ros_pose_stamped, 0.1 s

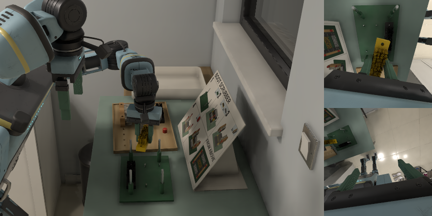R 352 -251 496, 0 0 -100, 0 -100 0, 110. L 487 128 149, 0 0 -100, -99 14 0, 31. Base. Camera 580 -1086 960, -2 87 -49, 100 4 3
right_pose: {position: {x: 0.3519, y: -0.2510, z: 0.4955}, orientation: {x: 1.000, y: 0.000, z: 0.000, w: 0.000}}
right_gripper: {position: 0.1100}
left_pose: {position: {x: 0.4875, y: 0.1285, z: 0.1492}, orientation: {x: -0.656, y: 0.755, z: 0.001, w: 0.001}}
left_gripper: {position: 0.0311}
base: {forward: 0.0000, left: 0.0000, turn_left: 0.000}

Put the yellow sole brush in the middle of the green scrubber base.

right_pose: {position: {x: 0.3518, y: -0.2510, z: 0.4956}, orientation: {x: 1.000, y: 0.000, z: 0.000, w: 0.000}}
left_pose: {position: {x: 0.4945, y: 0.1008, z: 0.1481}, orientation: {x: -0.711, y: 0.703, z: -0.003, w: 0.001}}
left_gripper: {position: 0.0201}
base: {forward: 0.0001, left: 0.0001, turn_left: 0.000}
